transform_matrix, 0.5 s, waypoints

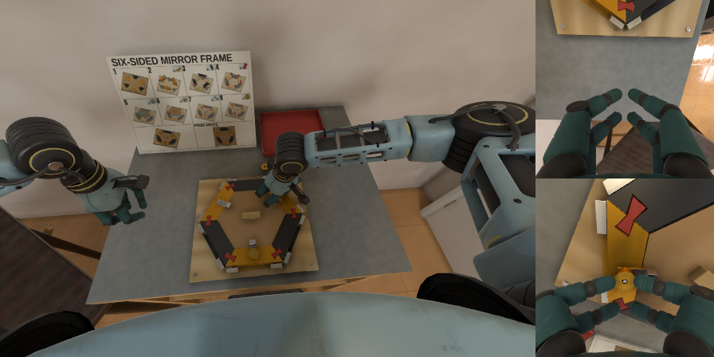R 411 -57 36, 12 9 -99, -58 81 0, 18, tips 18 -17 107, 19 17 108, -19 15 107, -19 -14 107. L 340 291 140, 0 0 -100, -100 -1 0, 7, tips 19 12 131, 19 -11 131, -19 -12 131, -19 11 131. Base. Head -5 58. Camera 121 -4 587, 53 -5 -85, -9 -100 0
right matrix: -0.805 -0.580 0.121 0.411 -0.574 0.814 0.089 -0.057 -0.150 0.002 -0.989 0.036; gripper: 0.018; thumb: 0.018 -0.017 0.107; index: 0.019 0.017 0.108; middle: -0.019 0.015 0.107; ring: -0.019 -0.014 0.107
left matrix: 0.013 -1.000 0.002 0.340 -1.000 -0.013 -0.004 0.291 0.004 -0.002 -1.000 0.140; gripper: 0.007; thumb: 0.019 0.012 0.131; index: 0.019 -0.011 0.131; middle: -0.019 -0.012 0.131; ring: -0.019 0.011 0.131
base: 0.000 0.000 0.000
head: -0.088 1.012

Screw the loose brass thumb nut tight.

right matrix: -0.950 0.271 0.153 0.415 0.267 0.963 -0.046 -0.076 -0.160 -0.003 -0.987 0.035; gripper: 0.016; thumb: 0.018 -0.016 0.107; index: 0.019 0.016 0.108
left matrix: 0.013 -1.000 0.002 0.340 -1.000 -0.013 -0.003 0.290 0.003 -0.002 -1.000 0.140; index: 0.019 -0.012 0.131; ring: -0.019 0.012 0.131
